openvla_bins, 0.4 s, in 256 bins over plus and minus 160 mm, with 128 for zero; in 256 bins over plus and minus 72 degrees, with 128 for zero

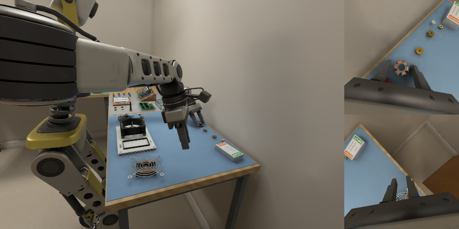R 42 84 472, 25 92 30, -17 34 -92, 25. L 170 54 944, 42 91 -5, -64 25 -73, 56. Base. Camera 399, 5 -93 -36

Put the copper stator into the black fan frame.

128 128 128 128 128 128 58 128 128 128 128 128 128 36 128 128 128
